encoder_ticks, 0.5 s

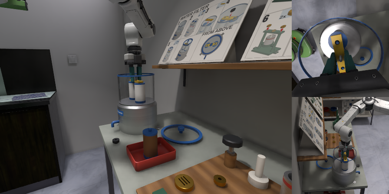R joints 41 97 -109 82 -81 73 -44, 863 6 253, 0 0 -100, 99 -12 0, 25. Torso joints 519. Camera 522 -630 321, 52 83 -22, 84 -53 -3
2509,3146,813,2981,1129,2877,1547,25,519

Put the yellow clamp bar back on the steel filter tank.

2507,3144,808,2980,1123,2873,1549,0,518
